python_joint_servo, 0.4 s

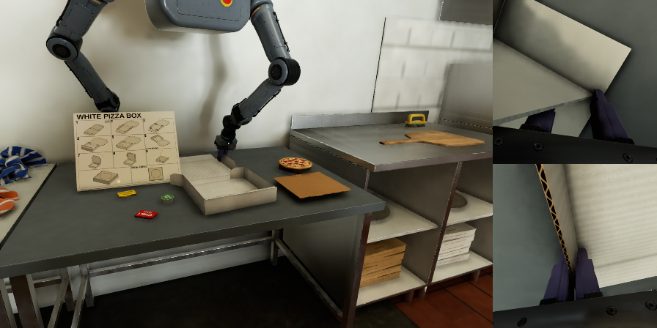R joints -38 6 -8 94 2 -32 16, 218 -222 19, 40 4 -92, 11 99 10, 10. L joints 52 26 -115 66 -60 -17 47, 312 293 34, -25 26 -93, 97 4 -24, 43. Torso joints 680. Base. Camera -1005 527 461, 76 -57 -31, -59 -81 2
right.servo_j([-0.666, 0.104, -0.136, 1.647, 0.035, -0.564, 0.281])
right.gripper.move(0.010)
left.servo_j([0.913, 0.460, -2.010, 1.160, -1.055, -0.290, 0.825])
left.gripper.move(0.043)
torso.move(0.680)
base.move(0.000, 0.000, 0.000)

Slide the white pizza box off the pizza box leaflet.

right.servo_j([-0.667, 0.122, -0.135, 1.621, 0.128, -0.575, 0.227])
right.gripper.move(0.000)
left.servo_j([0.912, 0.463, -2.044, 1.142, -1.062, -0.329, 0.800])
left.gripper.move(0.040)
